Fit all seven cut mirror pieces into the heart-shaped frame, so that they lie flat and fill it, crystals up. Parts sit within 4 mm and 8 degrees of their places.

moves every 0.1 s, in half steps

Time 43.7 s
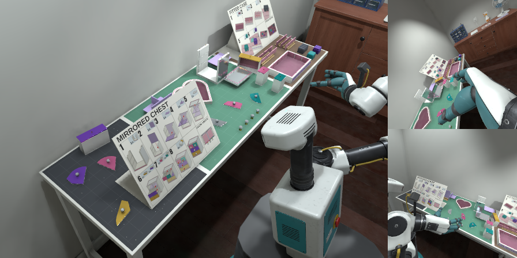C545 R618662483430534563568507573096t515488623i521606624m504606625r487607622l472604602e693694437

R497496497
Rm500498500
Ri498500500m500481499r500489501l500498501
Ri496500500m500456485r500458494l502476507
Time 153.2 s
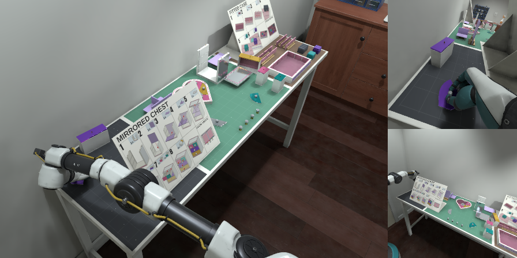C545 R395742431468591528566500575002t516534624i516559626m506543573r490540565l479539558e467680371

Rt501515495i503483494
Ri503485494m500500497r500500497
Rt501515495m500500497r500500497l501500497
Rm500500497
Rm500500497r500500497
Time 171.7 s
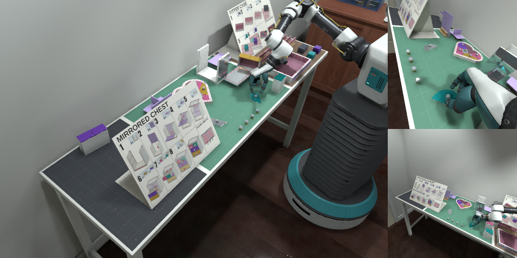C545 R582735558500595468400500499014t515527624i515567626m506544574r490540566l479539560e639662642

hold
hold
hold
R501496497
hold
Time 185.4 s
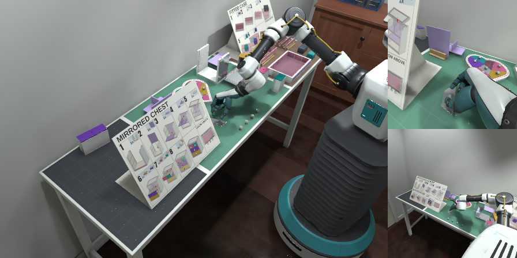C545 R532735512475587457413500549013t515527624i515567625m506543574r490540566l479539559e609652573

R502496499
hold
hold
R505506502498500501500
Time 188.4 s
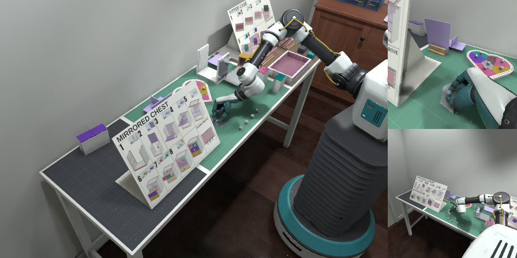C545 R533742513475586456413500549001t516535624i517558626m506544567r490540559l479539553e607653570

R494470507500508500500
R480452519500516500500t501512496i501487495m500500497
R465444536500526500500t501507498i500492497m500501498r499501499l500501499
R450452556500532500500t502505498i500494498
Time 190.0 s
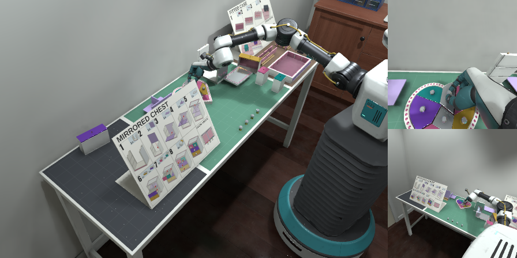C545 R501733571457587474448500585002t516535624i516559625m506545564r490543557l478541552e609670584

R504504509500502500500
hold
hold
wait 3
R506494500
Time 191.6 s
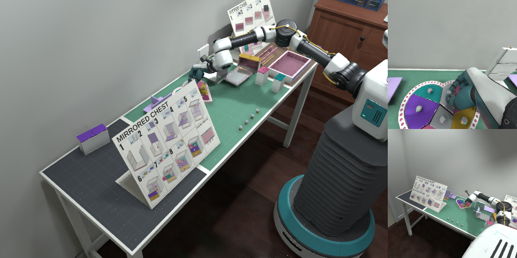C545 R502737571457587474448500586002t516535624i516559625m506545564r490543557l478541552e609672584

R504508500
R506506500
hold
R504500500500502500500
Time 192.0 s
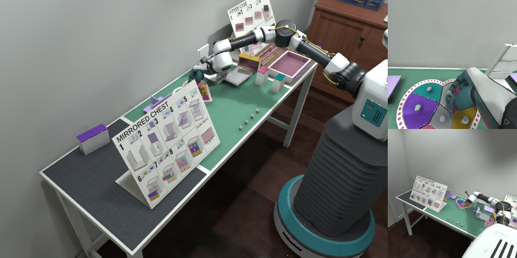C545 R502739571457587474448500586002t516535624i516559625m506545564r490543557l478541552e608672584

R504496500
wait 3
Rt500503499i500497499
R504494500t500501500i500499500
R504492500t500498500i500502500
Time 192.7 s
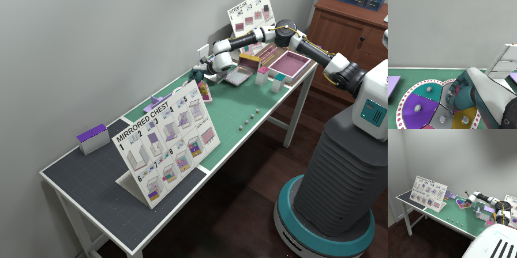C545 R502739571457587474449500586003t516534624i516559625m506545564r490543557l478541552e608671583

R504490500t500496500i500504500
R506476500t500489500i500511500m500500502r500500502l500500502
R506460500i499512500m500499505r500498504l501498503
R504440498t499492500i499508500m500500504r500500504l501498505
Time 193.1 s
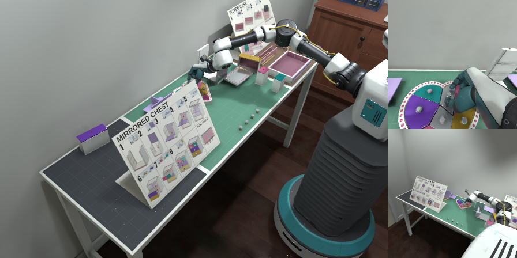C545 R502736572457587474449500586014t516527624i516566625m506545565r490543558l478541553e609671584

R503426497m500500506r500498505
R501414493m500500505r500499505l500500503
R500408494500502500500m500499504l500500502
R499404492m500500502l500500502
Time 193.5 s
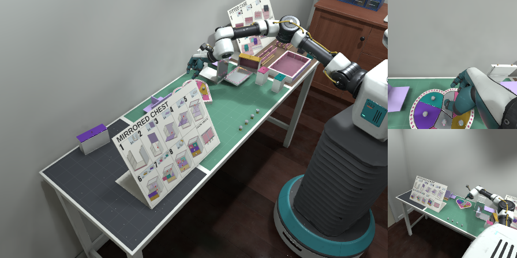C545 R501722571457587474449500586021t515522624i515572625m506544572r490540564l479539558e611665584

R499406492m500500501
R504416498501500502500m500500501
R511430506
R513450510500498500500
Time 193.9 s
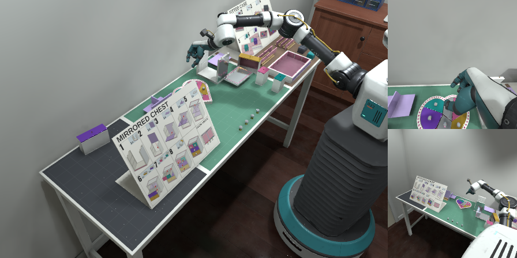C545 R501703570457587475450500587021t515522624i515572625m507543574r490540566l478539559e612658581

R510466509500498500500
hold
R504492500
hold
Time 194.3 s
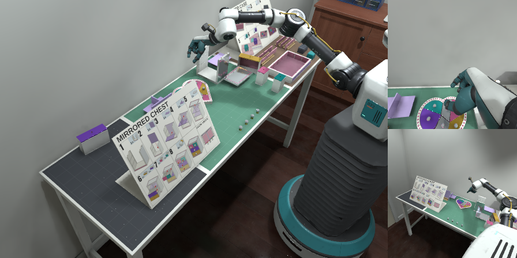C545 R502699571457587475449500586021t515522624i515572625m507543574r490540566l478539559e613658582

hold
hold
hold
hold
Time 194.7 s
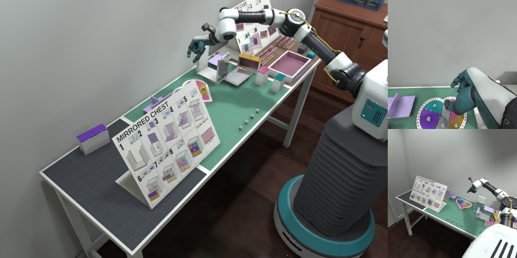C545 R502699571457587475449500586021t515522624i515572625m507543574r490540566l478539559e613658582

hold
hold
hold
hold
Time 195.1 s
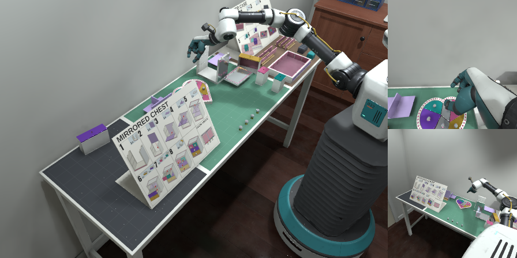C545 R502699571457587475449500586021t515522624i515572625m507543574r490540566l478539559e613658582

done
